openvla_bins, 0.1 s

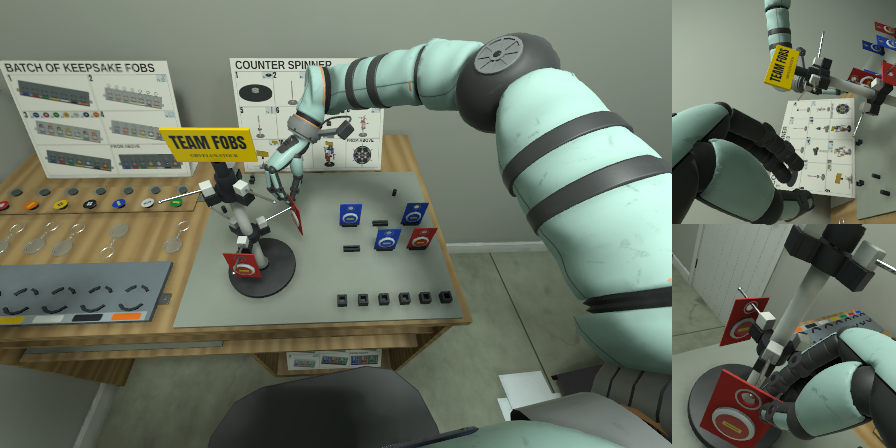R -91 -53 516, 6 83 55, -89 30 -36, 0, tips 13 35 104, 20 44 105, 5 45 105. L -415 23 278, 9 2 100, -79 61 5, 14, tips 12 -26 105, 20 -53 106, 6 -53 105. Base. Head -10 48. Camera 552, 1 -61 -79

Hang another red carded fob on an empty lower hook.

121 132 126 127 128 128 0 128 128 128 128 128 128 128 128 128 128 128 128 128 128 128 46 128 128 128 128 128 128 128 128 128 128 128 128 128 128
